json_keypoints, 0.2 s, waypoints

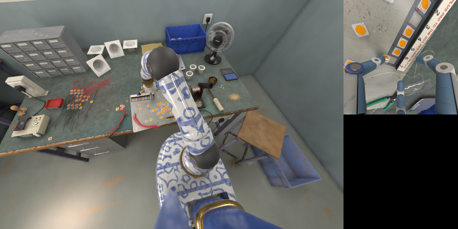R 596 163 793, 29 -1 -96, 96 -4 29, 77, tips 0 -47 147, 40 23 147, -41 23 147. Base. Camera 4 137 1480, 48 -11 -87, -22 -98 0
{"arm": {"points": [561.2, 164.1, 908.1, 549.3, 165.2, 779.2, 642.4, 161.4, 807.3], "thumb": [0.0, -46.7, 146.8], "index": [40.0, 23.2, 146.5], "middle": [-40.8, 23.5, 146.5]}, "base": [0.0, 0.0, 0.000]}

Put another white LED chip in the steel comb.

{"arm": {"points": [568.2, 163.6, 907.8, 556.4, 164.7, 778.9, 649.5, 161.0, 807.0], "thumb": [0.0, -46.7, 146.1], "index": [40.2, 23.5, 146.6], "middle": [-40.7, 23.3, 146.6]}, "base": [0.1, 0.1, 0.000]}
